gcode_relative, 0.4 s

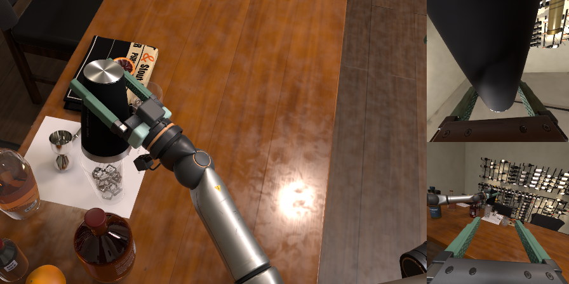R 396 -12 327, 47 88 -7, 88 -46 10, 80. L 656 550 329, 90 32 29, -39 90 21, 71. Camera 119 688 921, 45 -33 -83, -53 -85 5

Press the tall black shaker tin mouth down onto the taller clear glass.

T2 G91 G1 X1.7 Y7.3 Z-9.9 A-0.2 B-0.2 C-0.2 S60.9
